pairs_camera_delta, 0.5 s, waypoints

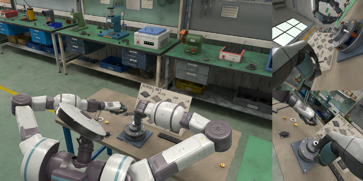R 14 241 1518, 0 87 49, -2 -49 87, 17, tips 22 39 153, 33 76 155, 9 77 155. L -99 162 1727, 49 38 78, -85 40 34, 0, tips 24 -42 132, 28 -70 135, 9 -55 81. Base. Camera 1104, 0 -87 -50

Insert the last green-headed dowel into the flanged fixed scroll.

R: position x=+0 y=+0 z=+0 thumb thumb_x=+0 thumb_y=-1 thumb_z=+1 | L: position x=-2 y=-6 z=-9 rotation rx=+11.2 ry=+4.0 rz=+5.9 thumb thumb_x=+1 thumb_y=-3 thumb_z=-1 index index_x=+0 index_y=+3 index_z=-1 middle middle_x=+0 middle_y=+0 middle_z=+0 | base forward=+0 left=+0 turn_left=+0.0
